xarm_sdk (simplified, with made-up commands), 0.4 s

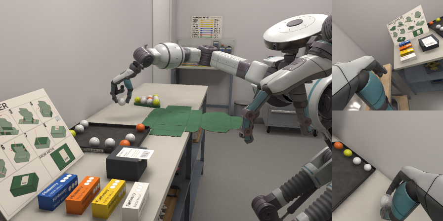R 830 -444 121, 1 1 -100, 97 -24 0, 22, tips 21 27 153, 23 85 154, 9 55 79. L 518 521 277, 0 0 -100, -100 0 0, 119, tips 21 14 152, 30 -130 154, 6 -130 154. Base. Camera 862 1070 494, -17 -95 -28, -98 18 1
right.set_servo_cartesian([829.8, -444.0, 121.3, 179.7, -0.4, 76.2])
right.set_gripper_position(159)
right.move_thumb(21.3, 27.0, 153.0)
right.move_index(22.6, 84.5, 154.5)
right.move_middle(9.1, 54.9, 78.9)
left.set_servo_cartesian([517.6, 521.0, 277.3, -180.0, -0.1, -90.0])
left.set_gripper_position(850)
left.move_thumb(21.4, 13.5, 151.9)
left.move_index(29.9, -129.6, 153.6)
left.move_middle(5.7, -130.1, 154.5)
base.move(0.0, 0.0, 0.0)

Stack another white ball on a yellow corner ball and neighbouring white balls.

right.set_servo_cartesian([775.5, -537.4, 124.7, 179.8, -0.1, 69.9])
right.set_gripper_position(54)
right.move_thumb(22.3, 36.6, 151.5)
right.move_index(23.7, 75.0, 152.3)
right.move_middle(9.1, 54.9, 78.8)
left.set_servo_cartesian([517.6, 521.1, 277.5, -180.0, -0.1, -90.0])
base.move(0.0, -0.1, 0.0)
